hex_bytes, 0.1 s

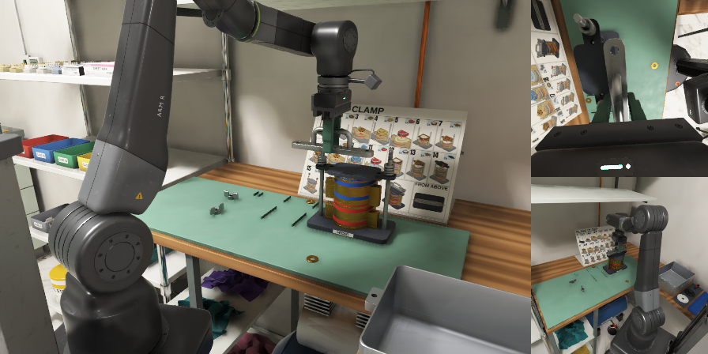R 143 224 845, 0 100 0, -50 0 -87, 30. Base. Camera 448, -1 33 94, 100 2 0

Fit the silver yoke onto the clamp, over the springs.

89076479E800800800FFF800800800
